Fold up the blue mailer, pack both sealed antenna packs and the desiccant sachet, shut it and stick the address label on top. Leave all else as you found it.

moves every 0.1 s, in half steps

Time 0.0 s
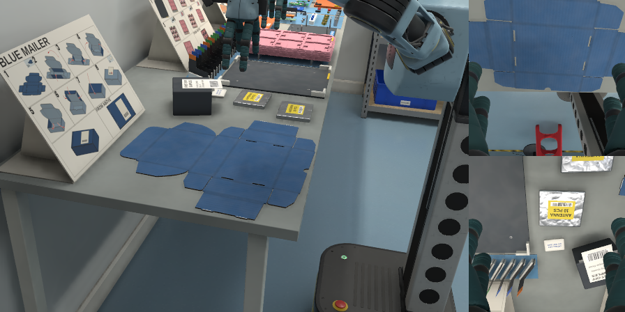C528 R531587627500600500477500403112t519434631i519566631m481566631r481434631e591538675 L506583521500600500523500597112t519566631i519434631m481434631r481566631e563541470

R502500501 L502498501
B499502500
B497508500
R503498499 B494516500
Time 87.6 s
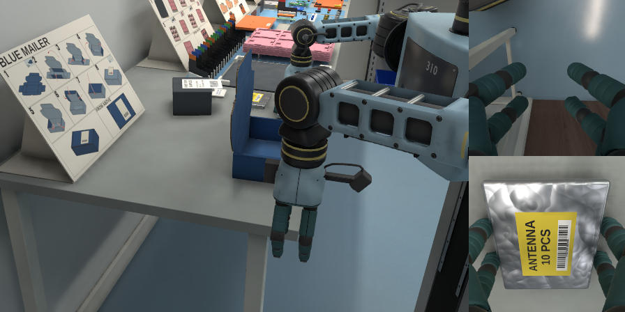C528 R550643600500600500598500480094t519445633i519554634m481554633r481445633e626578593 L526613400500600501478501402036t519526631i519474631m481473631r481526631e586553353

R500376500e503498499
R503370499e499496502
R504402497e494498504
hold
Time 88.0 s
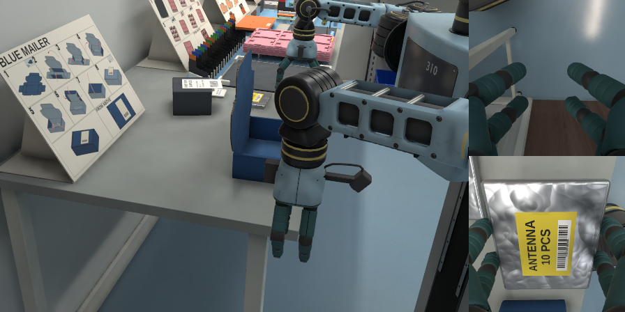C528 R550626600500600500598500480094t519445633i519554634m481554633r481445633e626578593 L526613399500600501478501402036t519526631i519474631m481473631r481526631e586553353

hold
hold
hold
R494498466500530500500
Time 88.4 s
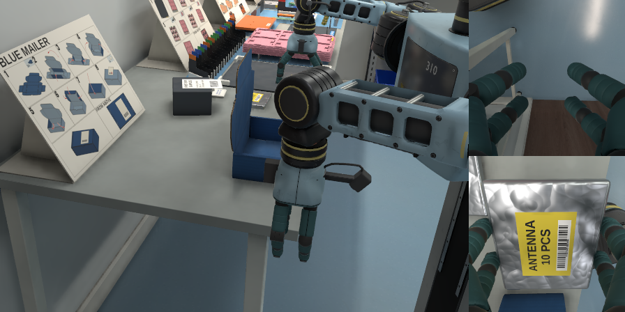C528 R550622600500600500598500480094t519445633i519554634m481554633r481445633e626578593 L526613400500600501478501402036t519526631i519474631m481473631r481526631e586553353

R487498430500562500500
R480496402499586497500e473498514
R478494392496594494500e458498520
R477490390493596486500e438496528
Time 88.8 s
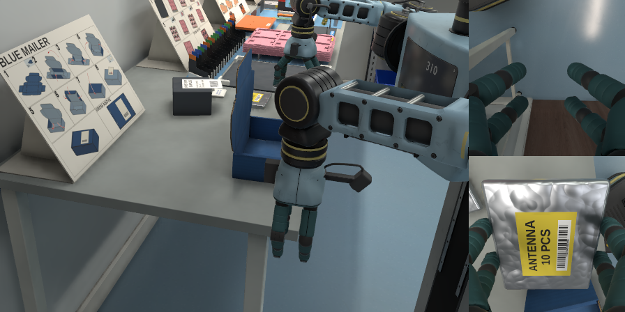C528 R547622587501600499582499443094t519445633i519554634m481554633r481445633e622577595 L526613399500600501478501402036t519526631i519474631m481473631r481526631e586553353

R479488390491598481500e422490530
R479488390494598475500e412486532
R476486391498598472500e396484528
R477488390504596469500
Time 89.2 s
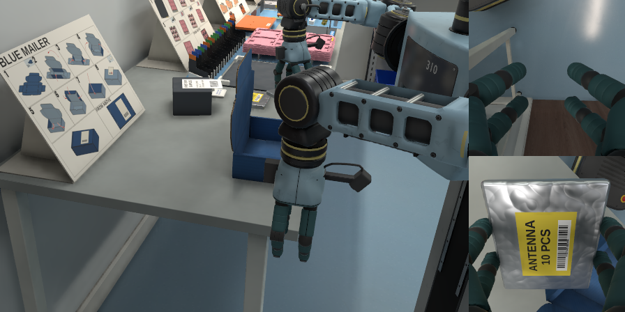C528 R544620569511599494539490409094t519445633i519554634m481554633r481445633e608575599 L526613400500600500478501402036t519526631i519474631m481473631r481526631e586553353

R475488389510594469500
R468492381517582479500
R460498375522568491500
R449504370522544506500
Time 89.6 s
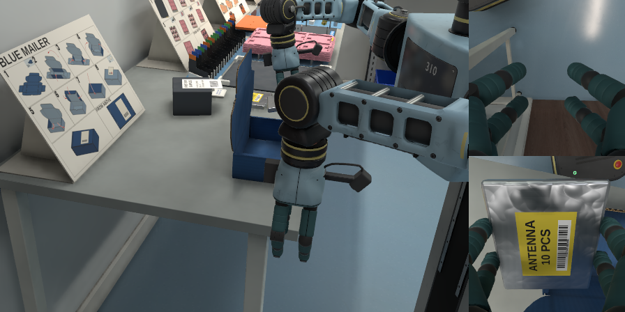C528 R539619550521598494491496400094t519445633i519554634m481554633r481445633e586572601 L526613400500600500478500402036t519526631i519474631m481473631r481526631e587553353

R440510370516524517500
R439528376510508527500e370492456
R444550389503502530500e394496457
R462582425500500524500
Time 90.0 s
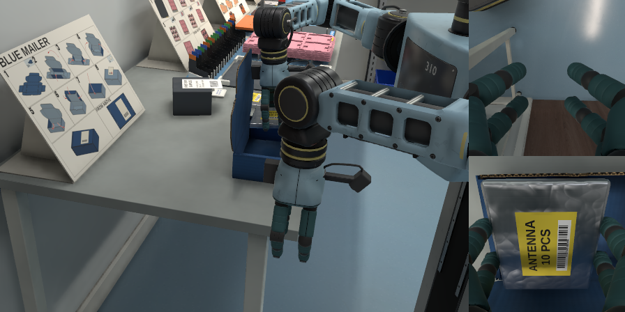C528 R529623530510599501481503402094t519445633i519554634m481554633r481445633e563571594 L526613399500600501478501402036t519526631i519474631m481473631r481526631e587553353

R481606460497500516500
R495610487497498512500
R501598498497498512500
R503564499
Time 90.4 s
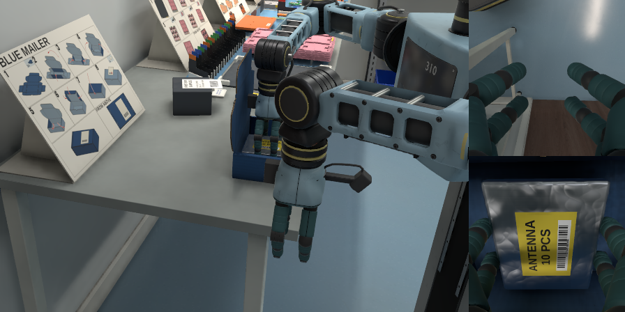C528 R526640525503600501481501402094t519445633i519554634m481554633r481445633e559575592 L526613399500600501478501402036t519526631i519474631m481473631r481526631e587553353

hold
hold
hold
hold
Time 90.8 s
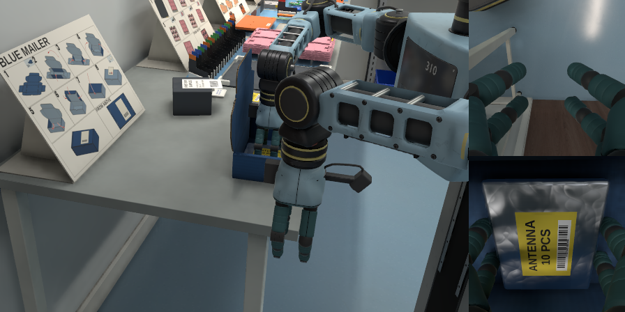C528 R526644525500600500481500402094t519445633i519554634m481554633r481445633e559576592 L526613399500600501478501402036t519526631i519474631m481473631r481526631e587553353

R502500501t500505501i500492502m500492502r500509502
Rt500501500i500501500m500501500r500501500
Rt500498500i500502500m500502500r500498500
Rr500498500
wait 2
R500474500501500498500
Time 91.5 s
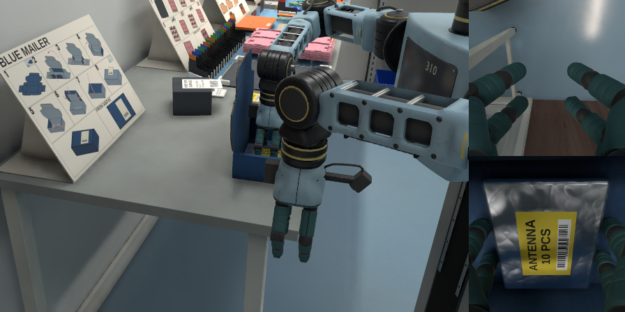C528 R526644525501600500481500402098t519442633i519557634m481557633r481442633e559576592 L526613399500600501478501402036t519526631i519474631m481473631r481526631e587553353

R500432500500500496500
R500392500501500494500
R502370501502500492500t500497499i500503499m500503499r500498499
R518384524501500485500t500493499i500507499m500507499r500494499
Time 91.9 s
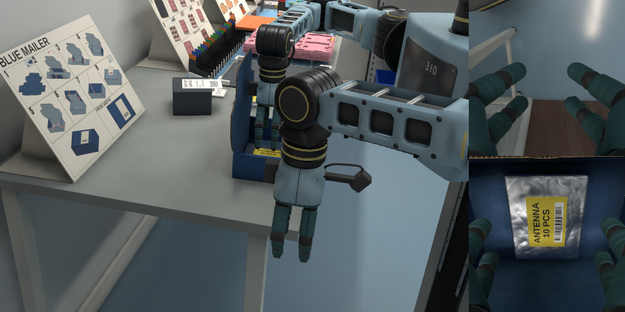C528 R526630525503600500481501402099t519442633i519557634m481557633r481442633e560573593 L526613399500600501478501402036t519526631i519474631m481473631r481526631e587553353

R544418567499500475500i500507498m500508498r500493499
R565452610493498468500t500495499i500506498r500494499
R579474637486496469500r500497499
R578486649483484481500i500502499m500502499
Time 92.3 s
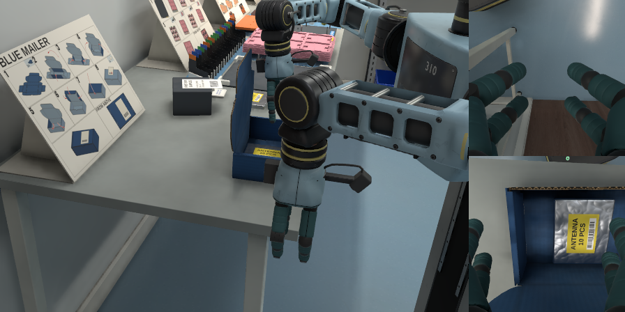C528 R535619542519598495482499402112t519435631i519564631m481564632r481435632e574571599 L526613399500600501478501402036t519526631i519474631m481473631r481526631e587553353

R569496654479464497500e684518518 Le497500501
R556504659482442514500i500501500e678524498
R547510659490426526500e670528481
R539516662502418534500e649524466
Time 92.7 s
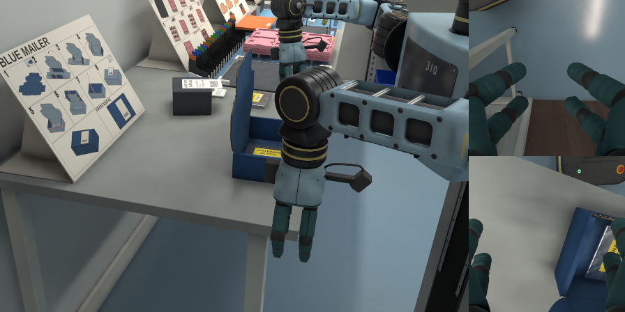C528 R544620567513599490514488402112t519435631i519566631m481565631r481435631e604574600 L526613399500600501478501402036t519526631i519474631m481473631r481526631e587553353

R529518664512414535500e624522461
R502514660516412527500e569512475
R466508652512410517500e503500499
R429504641507410508500e449490520
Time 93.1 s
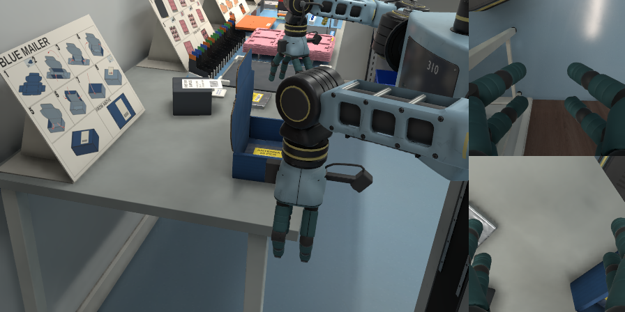C528 R542622593501600498560498420112t519435631i519566631m481565631r481435631e618577596 L526613399500600501478501402036t519526631i519474631m481473631r481526631e586553353

R406502635505412503500e411486529
R397502630505412503500e394484528
R394500627505414503500e382484522
R413500605505428503500
